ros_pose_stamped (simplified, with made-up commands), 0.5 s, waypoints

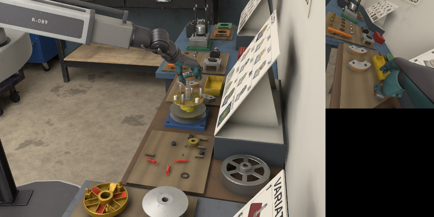R 700 174 76, 7 4 -100, 84 53 8, 46, tips 15 38 123, 21 99 121, 4 99 123, -9 27 80, -17 28 72. Base. Camera 625 -1052 660, -2 87 -50, 100 0 -4
pose: {position: {x: 0.6999, y: 0.1738, z: 0.0758}, orientation: {x: 0.481, y: 0.876, z: 0.036, w: 0.021}}
gripper: {position: 0.0456}
thumb: {thumb_x: 0.0146, thumb_y: 0.0385, thumb_z: 0.1229}
index: {index_x: 0.0211, index_y: 0.0989, index_z: 0.1205}
middle: {middle_x: 0.0041, middle_y: 0.0993, middle_z: 0.1229}
ring: {ring_x: -0.0087, ring_y: 0.0266, ring_z: 0.0804}
little: {little_x: -0.0167, little_y: 0.0275, little_z: 0.0717}
base: {forward: 0.0000, left: 0.0000, turn_left: 0.000}

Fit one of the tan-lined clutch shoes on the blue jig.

pose: {position: {x: 0.7139, y: 0.2165, z: 0.0717}, orientation: {x: 0.237, y: 0.970, z: 0.046, w: 0.011}}
gripper: {position: 0.0410}
thumb: {thumb_x: 0.0154, thumb_y: 0.0437, thumb_z: 0.1208}
index: {index_x: 0.0210, index_y: 0.0992, index_z: 0.1207}
middle: {middle_x: 0.0044, middle_y: 0.0992, middle_z: 0.1228}
ring: {ring_x: -0.0088, ring_y: 0.0260, ring_z: 0.0781}
little: {little_x: -0.0159, little_y: 0.0282, little_z: 0.0730}
